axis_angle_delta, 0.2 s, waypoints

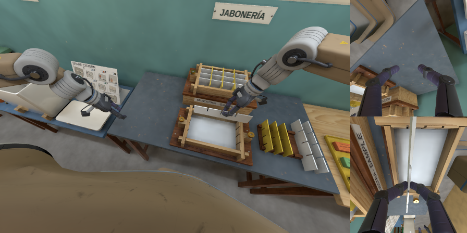R 445 -123 162, -3 27 -96, -100 3 4, 0, tips 0 -7 145, 0 7 146. L 334 362 131, 28 -20 -94, 58 82 0, 40, tips 0 29 146, 0 -28 147. Base. Head 15 57. Camera 85 20 603, 52 14 -84, 26 -97 0

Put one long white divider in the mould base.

right position: 0.1 1.1 -1.9; rotation: -0.02 0.01 1.00 2.1; thumb: 0.0 2.5 -1.5; index: 0.0 -3.8 -2.7
left position: 0.0 0.0 0.0; gripper: 4.0; thumb: 0.0 0.0 0.0; index: 0.0 0.0 0.0
